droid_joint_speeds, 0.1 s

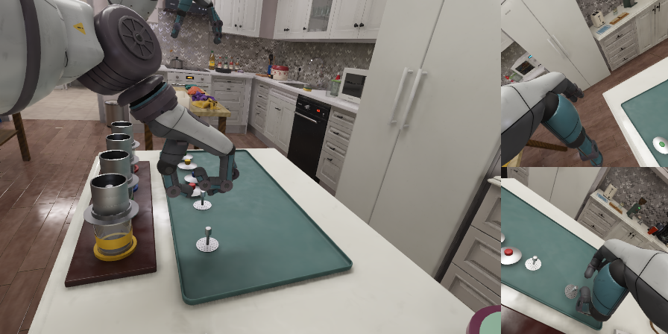R joints 131 75 -108 115 63 -59 52, 707 -392 111, -1 0 -100, 100 -4 -1, 10, tips 24 37 133, 26 80 135, 9 54 93. L joints 106 31 -38 94 49 -109 36, 818 189 384, 0 0 -100, -100 0 0, 119, tips 22 14 152, 30 -130 154, 6 -130 154. Torso joints 430. Camera 607 -798 353, 39 83 -39, 92 -38 11

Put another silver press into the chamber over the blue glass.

[-0.24, -0.11, -0.06, -0.16, -0.21, 0.24, 0.12, 0.92, 0.000, 0.000, 0.000, 0.000, 0.000, 0.000, 0.000, 0.000, 0.000, 0.00, 0.00, 0.00, 0.01, 0.00, 0.00, 0.01, 0.00, 0.000, 0.000, 0.000, 0.000, 0.000, 0.000, 0.000, 0.000, 0.000, 0.003]
